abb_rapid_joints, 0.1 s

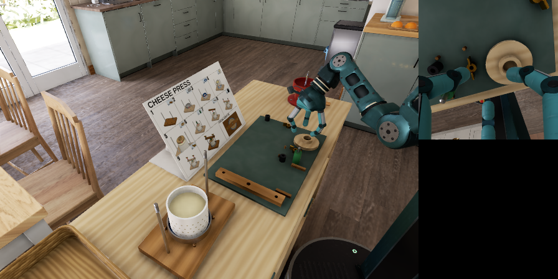R joints 72 9 104 41 -102 111, 259 -311 104, 1 0 -100, -98 -18 -1, 56, tips 0 -36 152, 31 18 153, -31 18 153. Torso joints 743. Base. Camera 542 436 626, 7 -79 -61, -100 -7 -3
MoveAbsJ [71.7,8.7,103.9,41.1,-102.1,111.0], vmax, fine, tool0;
g_MoveTo 55.7;
Set_thumb [0.0,-36.3,152.5];
Set_index [31.2,18.0,152.6];
Set_middle [-31.3,18.1,152.6];
Set_torso [743.4];
Set_base [0.0,0.0,0.0];

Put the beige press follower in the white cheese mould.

MoveAbsJ [75.8,9.9,98.6,40.6,-100.6,106.7], vmax, fine, tool0;
g_MoveTo 56.0;
Set_thumb [0.0,-36.7,152.1];
Set_index [31.9,17.7,152.0];
Set_middle [-31.4,18.0,151.9];
Set_base [-0.2,0.0,0.0];
